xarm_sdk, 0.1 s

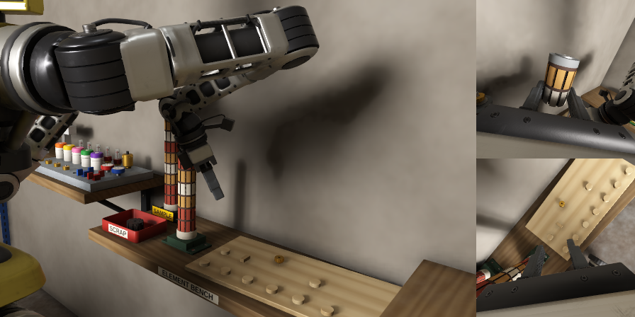R 408 -171 185, 31 -28 -91, -71 -70 -3, 44. L 480 36 387, 60 -80 1, -80 -60 1, 44. Base. Camera -305 -626 442, 85 48 -21, 50 -87 3
right.set_servo_cartesian([408.5, -170.7, 184.9, -178.2, -24.6, -46.2])
right.set_gripper_position(342)
left.set_servo_cartesian([480.4, 36.3, 387.3, 57.6, -89.4, 69.5])
left.set_gripper_position(342)
base.move(0.0, 0.0, 0.0)

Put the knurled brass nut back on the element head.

right.set_servo_cartesian([431.8, -210.8, 156.4, -177.8, -17.1, -49.3])
left.set_servo_cartesian([473.2, 3.5, 385.3, 57.6, -89.4, 67.0])
left.set_gripper_position(265)
